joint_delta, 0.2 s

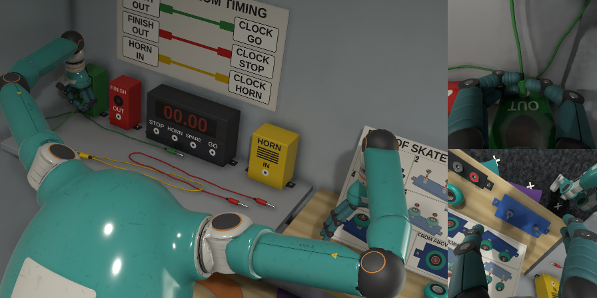R joints 120 125 -65 118 118 -107 -98, 332 -437 145, -1 1 -100, -57 82 1, 126, tips 0 -75 146, 12 74 147, -12 74 147. L joints 105 92 -70 63 100 -88 -99, 569 560 34, 12 -1 -99, 10 99 0, 6, tips 0 12 130, 12 -10 128, -12 -11 131. Torso joints 344. Base. Camera -851 -672 1051, 76 38 -52, 49 -87 8

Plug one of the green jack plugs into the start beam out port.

R500501500500500500500500 L498507501512503502505501t500502500i500499500m500499500
